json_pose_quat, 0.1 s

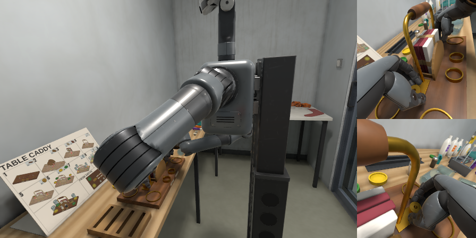R 396 -132 49, 33 13 -94, 53 -84 7, 24, tips 16 27 123, 25 68 124, 6 67 124, -14 43 56. L 396 92 49, -21 -29 -93, -67 74 -7, 22, tips 18 -27 124, 25 -63 124, 6 -68 124, -14 -43 57. Base. Camera 15 722 545, 30 -91 -27, -95 -29 -6
{"right": {"position": [0.396, -0.132, 0.049], "rotation": [0.016, -0.943, -0.281, -0.177], "gripper": 0.024, "thumb": [0.016, 0.027, 0.123], "index": [0.025, 0.068, 0.124], "middle": [0.006, 0.067, 0.124], "ring": [-0.014, 0.043, 0.056]}, "left": {"position": [0.396, 0.092, 0.049], "rotation": [0.154, 0.349, -0.919, 0.098], "gripper": 0.022, "thumb": [0.018, -0.027, 0.124], "index": [0.025, -0.063, 0.124], "middle": [0.006, -0.068, 0.124], "ring": [-0.014, -0.043, 0.057]}, "base": [0.000, 0.000, 0.000]}

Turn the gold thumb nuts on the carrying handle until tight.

{"right": {"gripper": 0.028, "thumb": [0.016, 0.026, 0.123], "index": [0.025, 0.070, 0.124], "middle": [0.006, 0.069, 0.124], "ring": [-0.013, 0.042, 0.057]}, "left": {"position": [0.395, 0.092, 0.049], "rotation": [0.155, 0.349, -0.919, 0.097], "gripper": 0.028, "thumb": [0.019, -0.025, 0.124], "index": [0.025, -0.067, 0.124], "middle": [0.006, -0.071, 0.124], "ring": [-0.013, -0.042, 0.057]}}
